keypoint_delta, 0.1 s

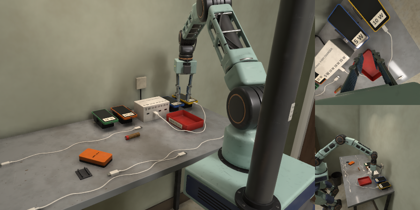R 136 412 1192, 0 100 1, 99 0 12, 32. Base. Camera 1316, 1 36 93, 100 -3 0

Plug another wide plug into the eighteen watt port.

R468502477499500506499500489
